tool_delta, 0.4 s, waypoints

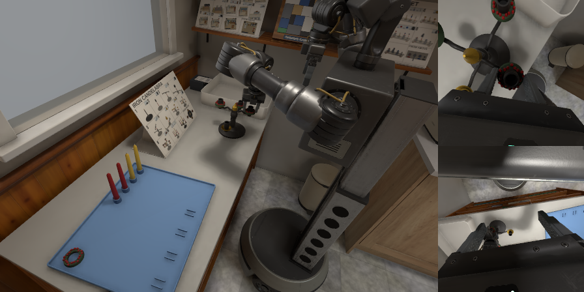R 344 304 788, 0 100 0, -30 0 -95, 110. L 214 597 1030, 2 97 26, 100 0 -8, 54. Base. Camera 766, 5 64 77, 100 -8 0

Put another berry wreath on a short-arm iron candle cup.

R500500500 L500500500500500500516 B500500500
